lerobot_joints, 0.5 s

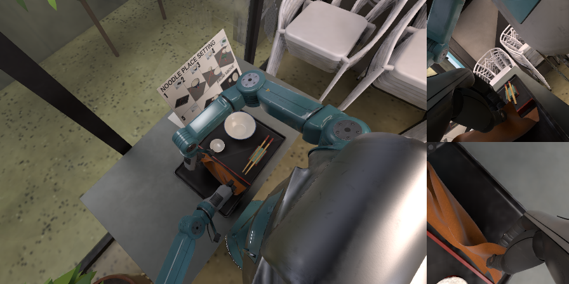R joints 81 28 -95 93 76 -78 -11, 438 -143 866, -13 -57 -81, 17 79 -59, 0, tips 13 38 125, 17 51 126, 3 49 125. L joints 58 32 -93 111 100 -23 -55, 270 -73 877, -11 -49 -87, 19 85 -50, 0, tips 14 -45 122, 21 -58 125, 4 -56 124. Torso joints 326. Base. Camera 222 61 1681, 23 -33 -91, -89 -46 -6
{"right_j1.pos": 80.6, "right_j2.pos": 27.9, "right_j3.pos": -94.8, "right_j4.pos": 92.9, "right_j5.pos": 75.5, "right_j6.pos": -77.9, "right_j7.pos": -10.7, "right_grip.pos": 0, "right_thumb_x.pos": 12.8, "right_thumb_y.pos": 38.2, "right_thumb_z.pos": 125.0, "right_index_x.pos": 16.8, "right_index_y.pos": 51.4, "right_index_z.pos": 125.6, "right_middle_x.pos": 3.2, "right_middle_y.pos": 49.5, "right_middle_z.pos": 125.2, "left_j1.pos": 57.9, "left_j2.pos": 31.8, "left_j3.pos": -93.0, "left_j4.pos": 111.1, "left_j5.pos": 100.3, "left_j6.pos": -23.1, "left_j7.pos": -55.0, "left_grip.pos": 0, "left_thumb_x.pos": 13.9, "left_thumb_y.pos": -45.4, "left_thumb_z.pos": 121.9, "left_index_x.pos": 20.8, "left_index_y.pos": -57.6, "left_index_z.pos": 125.1, "left_middle_x.pos": 4.4, "left_middle_y.pos": -56.0, "left_middle_z.pos": 124.0, "t1.pos": 325.6, "forward.pos": 0.0, "left.pos": 0.0, "turn_left.pos": 0.0}

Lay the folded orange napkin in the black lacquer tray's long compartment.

{"right_j1.pos": 79.9, "right_j2.pos": 24.8, "right_j3.pos": -96.6, "right_j4.pos": 89.3, "right_j5.pos": 75.0, "right_j6.pos": -75.6, "right_j7.pos": -10.7, "right_grip.pos": 0, "right_thumb_x.pos": 17.2, "right_thumb_y.pos": 61.8, "right_thumb_z.pos": 115.6, "right_index_x.pos": 19.7, "right_index_y.pos": 35.2, "right_index_z.pos": 118.9, "right_middle_x.pos": 4.8, "right_middle_y.pos": 42.8, "right_middle_z.pos": 121.6, "left_j1.pos": 49.4, "left_j2.pos": 34.8, "left_j3.pos": -87.0, "left_j4.pos": 105.1, "left_j5.pos": 109.8, "left_j6.pos": -28.8, "left_j7.pos": -72.6, "left_grip.pos": 0, "left_thumb_x.pos": 17.5, "left_thumb_y.pos": -57.3, "left_thumb_z.pos": 116.8, "left_index_x.pos": 20.1, "left_index_y.pos": -46.1, "left_index_z.pos": 121.1, "left_middle_x.pos": 4.8, "left_middle_y.pos": -52.6, "left_middle_z.pos": 122.0, "t1.pos": 325.7, "forward.pos": 0.0, "left.pos": 0.0, "turn_left.pos": 0.0}
